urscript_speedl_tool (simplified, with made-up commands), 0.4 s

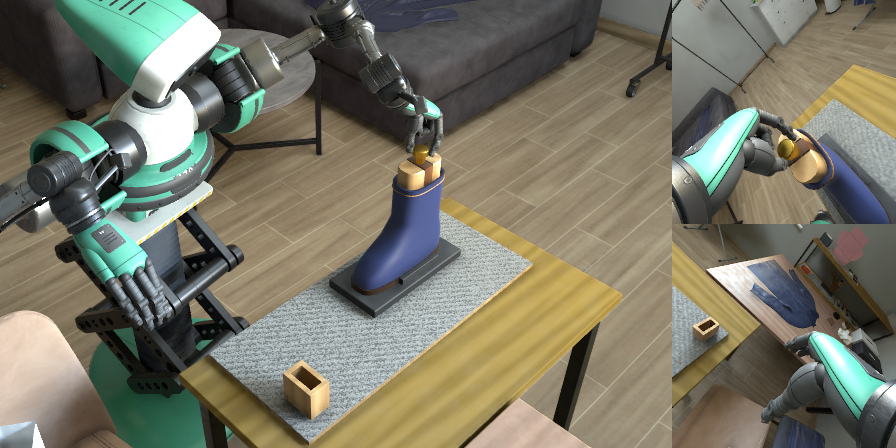R -307 862 890, 0 100 0, 80 0 -59, 96, tips 15 -12 123, 21 106 124, 4 106 125, -13 107 122, -28 104 102. L 175 923 1389, -2 100 -2, -83 -2 -55, 7, tips 0 -31 124, 32 -62 126, 7 -44 69, -10 -41 62, -21 -41 56. Camera 1239, 0 63 78, 100 0 0

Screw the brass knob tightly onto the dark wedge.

right: speedl(in_tool([0.000, 0.000, 0.000, 0.00, 0.00, 0.00]), a=5)
right: rq_move(0)
right: set_thumb([0.000, 0.000, 0.000])
right: set_index([0.000, 0.000, 0.000])
right: set_middle([0.000, 0.000, 0.000])
right: set_ring([0.000, 0.000, 0.000])
right: set_little([0.000, 0.000, 0.000])
left: speedl(in_tool([0.000, 0.000, 0.000, 0.00, 0.00, 0.00]), a=5)
left: rq_move(206)
left: set_thumb([0.021, 0.025, 0.000])
left: set_index([-0.018, -0.024, 0.001])
left: set_middle([0.000, 0.000, 0.000])
left: set_ring([0.000, 0.000, 0.000])
left: set_little([0.000, 0.000, 0.000])
